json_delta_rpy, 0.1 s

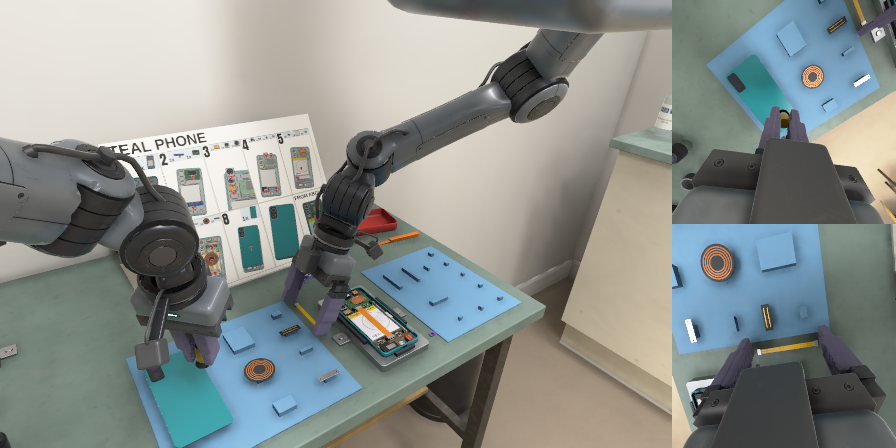R 307 52 20, 0 38 -93, 100 0 0, 94. L 226 256 101, 18 -18 -97, -71 -71 0, 14. Base. Camera -221 378 521, 71 -52 -47, -57 -82 4

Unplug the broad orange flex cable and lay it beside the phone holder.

{"right": {"position": {"x": -5.3, "y": -4.5, "z": 11.4}}, "left": {"grip": 0.00}}
